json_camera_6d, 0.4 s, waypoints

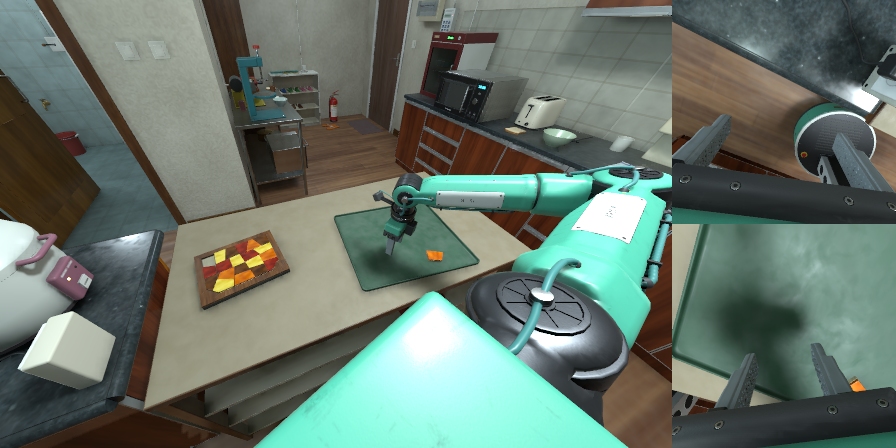R 188 66 722, 0 74 68, 61 -54 59, 57. L -639 283 239, 0 74 67, 79 -41 45, 110. Base. Head -37 42. Camera 1428, 0 -74 -67
{"right": {"position": [0.188, 0.066, 0.722], "rotation": [-0.794, -0.411, 0.448, 0.608, -0.536, 0.586], "gripper": 0.057}, "left": {"position": [-0.639, 0.283, 0.239], "rotation": [-0.610, -0.533, 0.586, 0.792, -0.411, 0.451], "gripper": 0.110}, "base": [0.000, 0.000, 0.000], "head": [-0.654, 0.736]}

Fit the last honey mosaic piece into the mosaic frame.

{"right": {"position": [0.333, 0.076, 0.735], "rotation": [-0.988, -0.103, 0.115, 0.155, -0.668, 0.728], "gripper": 0.057}, "left": {"position": [-0.639, 0.283, 0.239], "rotation": [-0.610, -0.534, 0.586, 0.792, -0.410, 0.451], "gripper": 0.110}, "base": [0.000, 0.000, 0.000], "head": [-0.654, 0.736]}
